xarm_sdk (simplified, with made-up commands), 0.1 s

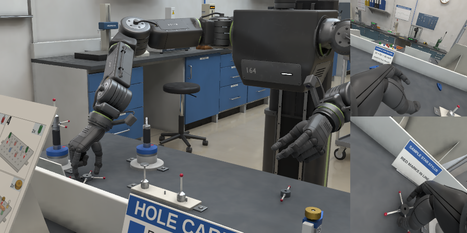R 669 -203 19, 0 1 -100, 99 -16 -1, 25, tips 13 13 104, 13 65 106, 6 36 62, -8 34 55, -18 33 50. L 547 238 136, 48 -68 -56, -82 -58 1, 27, tips 12 -12 104, 13 -67 105, 5 -37 63, -8 -34 56, -18 -33 50. Base. Camera 1348 604 416, -76 -60 -24, -62 78 1
right.set_servo_cartesian([669.2, -203.5, 18.8, -179.7, -0.3, 80.6])
right.set_gripper_position(262)
right.move_thumb(13.0, 13.3, 104.2)
right.move_index(12.7, 65.3, 105.5)
right.move_middle(5.6, 36.2, 62.0)
right.move_ring(-7.9, 33.9, 55.3)
right.move_little(-18.3, 33.2, 50.0)
left.set_servo_cartesian([547.1, 237.6, 136.3, 179.4, -56.3, -54.2])
left.set_gripper_position(287)
left.move_thumb(12.3, -11.9, 104.5)
left.move_index(12.7, -66.8, 105.4)
left.move_middle(5.2, -36.8, 62.7)
left.move_ring(-8.2, -34.1, 55.5)
left.move_little(-17.9, -33.0, 50.3)
base.move(0.0, 0.0, 0.0)

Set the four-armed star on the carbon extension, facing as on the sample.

right.set_servo_cartesian([669.1, -203.3, 13.1, -179.8, -0.3, 80.6])
right.set_gripper_position(240)
right.move_thumb(13.0, 12.3, 104.2)
right.move_index(12.7, 63.3, 104.5)
right.move_middle(5.6, 36.2, 62.1)
right.move_ring(-7.9, 34.0, 55.3)
right.move_little(-18.2, 33.3, 50.0)
left.set_servo_cartesian([546.0, 237.6, 136.5, 179.5, -56.3, -54.3])
left.set_gripper_position(286)
left.move_thumb(12.5, -12.0, 104.5)
left.move_index(13.1, -67.1, 105.6)
left.move_middle(5.2, -36.5, 62.1)
left.move_ring(-8.3, -34.1, 54.7)
left.move_little(-17.8, -33.0, 50.4)
base.move(-0.1, 0.1, 0.0)
